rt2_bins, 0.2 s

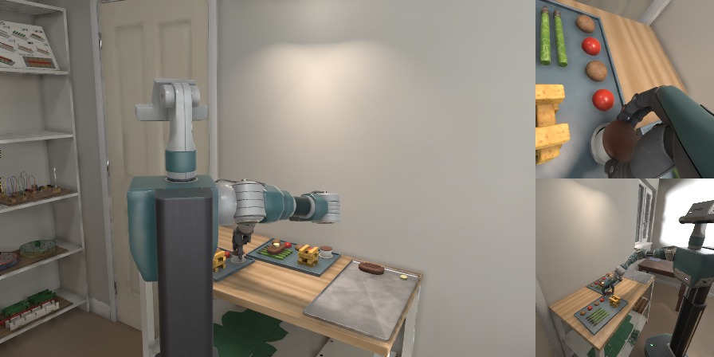R 562 -241 46, 1 2 -100, 100 1 1, 47, tips 15 13 125, 24 76 126, 6 75 126, -10 42 57, -22 41 52. Base. Camera -922 28 691, 95 -24 -22, -24 -97 3

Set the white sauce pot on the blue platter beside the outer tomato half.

0 127 125 146 128 128 127 89 128 122 128 128 136 128 128 136 128 128 128 130 128 128 130 128 128 128
